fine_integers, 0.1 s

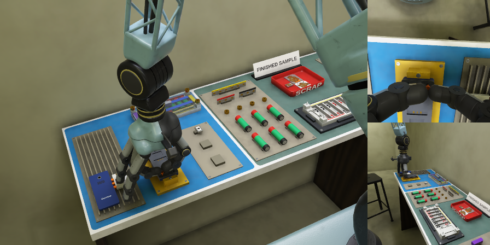R 569 133 44, 1 -1 -100, 0 100 -1, 0, tips 0 -13 158, 30 96 176, 0 9 160, -30 96 176. Base. Camera -24 287 670, 73 -28 -62, -40 -91 -7
56859,13340,4362,-35,31361,-96,0,0,-1346,15797,3034,9553,17622,0,939,16033,-3034,9637,17593,0,0,0

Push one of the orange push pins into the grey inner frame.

56859,13351,4152,-35,31361,-97,0,0,-640,15390,3034,9578,17613,0,-188,15315,-3034,9598,17612,7,0,0
